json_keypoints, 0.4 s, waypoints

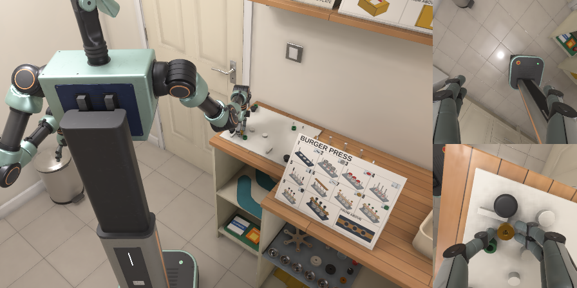R 499 -453 28, 0 0 -100, 96 -27 0, 32, tips 0 -25 146, 12 25 147, -12 24 147. L 215 282 127, 0 0 -100, 0 -100 0, 126, tips 0 75 145, 12 -74 147, -12 -74 147. Base. Camera -925 -382 1203, 75 3 -66, 1 -100 -3
{"right": {"points": [499.1, -452.8, 147.8, 473.5, -445.9, 27.9, 523.8, -460.0, 27.7], "thumb": [0.0, -25.0, 145.7], "index": [11.5, 24.8, 146.6], "middle": [-11.5, 23.8, 146.9]}, "left": {"points": [214.8, 282.5, 246.6, 215.0, 209.4, 126.7, 215.1, 355.5, 126.6], "thumb": [0.0, 75.1, 145.4], "index": [11.5, -74.1, 146.5], "middle": [-11.5, -74.1, 146.5]}, "base": [0.0, 0.0, 0.000]}

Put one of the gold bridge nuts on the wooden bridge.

{"right": {"points": [498.6, -452.9, 146.0, 480.0, -447.9, 26.0, 516.8, -458.3, 26.0], "thumb": [0.0, -18.9, 145.8], "index": [11.5, 17.4, 146.6], "middle": [-11.5, 17.7, 147.0]}, "left": {"points": [214.4, 282.4, 246.7, 214.6, 209.3, 126.8, 214.7, 355.4, 126.7]}, "base": [0.1, 0.0, 0.000]}
